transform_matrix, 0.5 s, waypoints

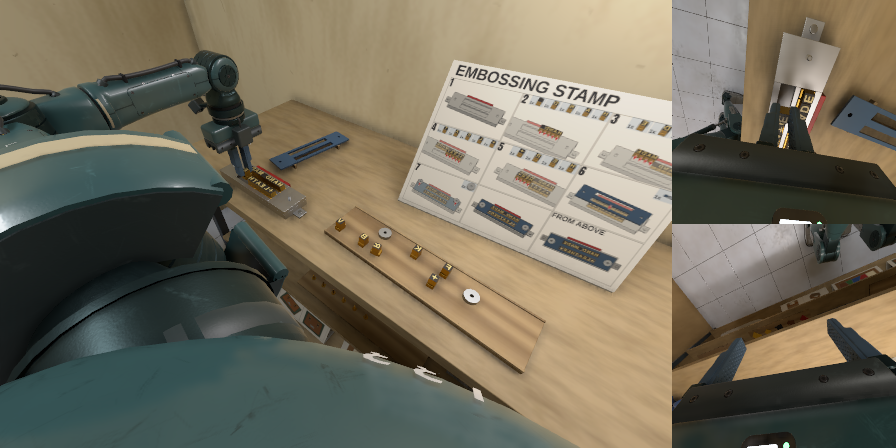R 260 -404 257, 0 0 -100, 0 100 0, 110. L 270 614 56, -1 -1 -100, 99 16 -1, 13. Base. Head 49 47. Camera 81 61 444, 45 52 -73, 76 -65 0
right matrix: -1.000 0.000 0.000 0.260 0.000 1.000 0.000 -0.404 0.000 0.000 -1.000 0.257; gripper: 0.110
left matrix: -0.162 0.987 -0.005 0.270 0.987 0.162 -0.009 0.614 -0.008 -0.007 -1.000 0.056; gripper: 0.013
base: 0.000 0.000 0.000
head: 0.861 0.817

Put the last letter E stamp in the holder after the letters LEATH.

left matrix: -0.162 0.987 -0.005 0.270 0.987 0.162 -0.009 0.614 -0.008 -0.006 -1.000 0.044; gripper: 0.000
